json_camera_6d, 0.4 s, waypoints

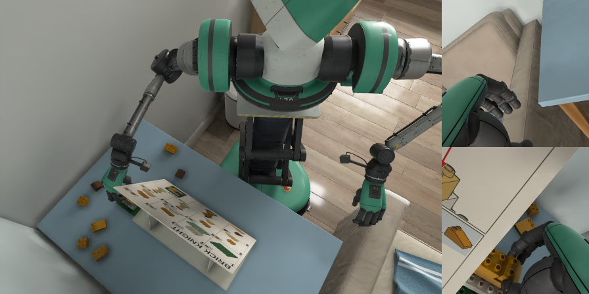R -349 165 1051, 4 47 88, -56 74 -37, 26, tips 15 27 124, 23 68 125, 7 68 125, -10 43 56, -22 42 51. L 450 216 959, 0 60 80, 16 -79 59, 46, tips 15 -17 124, 21 -77 125, 4 -78 125, -12 -78 122, -27 -80 109. Base. Camera 1782, -4 -46 -89
{"right": {"position": [-0.349, 0.165, 1.051], "rotation": [0.826, 0.479, -0.297, -0.562, 0.740, -0.369], "gripper": 0.026, "thumb": [0.015, 0.027, 0.124], "index": [0.023, 0.068, 0.125], "middle": [0.007, 0.068, 0.125], "ring": [-0.010, 0.043, 0.056], "little": [-0.022, 0.042, 0.051]}, "left": {"position": [0.450, 0.216, 0.959], "rotation": [-0.987, -0.130, 0.096, 0.161, -0.791, 0.590], "gripper": 0.046, "thumb": [0.015, -0.017, 0.124], "index": [0.021, -0.077, 0.125], "middle": [0.004, -0.078, 0.125], "ring": [-0.012, -0.078, 0.122], "little": [-0.027, -0.080, 0.109]}, "base": [0.000, 0.000, 0.000]}

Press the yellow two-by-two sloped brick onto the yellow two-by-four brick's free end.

{"right": {"position": [-0.348, 0.169, 1.060], "rotation": [0.826, 0.480, -0.297, -0.563, 0.740, -0.370], "gripper": 0.011, "thumb": [0.018, 0.054, 0.114], "index": [0.021, 0.052, 0.120], "middle": [0.006, 0.054, 0.119], "ring": [-0.010, 0.042, 0.056], "little": [-0.021, 0.042, 0.051]}, "left": {"position": [0.450, 0.216, 0.959], "rotation": [-0.987, -0.130, 0.096, 0.161, -0.791, 0.590], "gripper": 0.046, "thumb": [0.015, -0.016, 0.124], "index": [0.021, -0.078, 0.125], "middle": [0.004, -0.078, 0.125], "ring": [-0.012, -0.078, 0.122], "little": [-0.027, -0.080, 0.109]}, "base": [0.000, 0.000, 0.000]}
